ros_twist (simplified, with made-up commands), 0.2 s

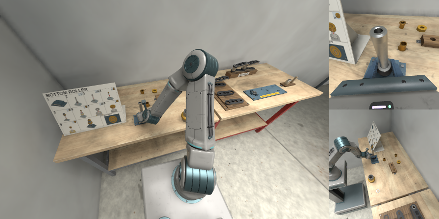R 540 175 77, 75 27 -61, 34 -94 0, 38. Base. Camera -2 132 700, 64 -15 -75, -23 -97 0

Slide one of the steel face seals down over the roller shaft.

twist: {linear: {x: 0.000, y: 0.000, z: -0.054}, angular: {x: 0.00, y: 0.00, z: 0.00}}
gripper: {position: 0.028}
cmd_vel: {linear: {x: 0.000, y: 0.000}, angular: {z: 0.00}}
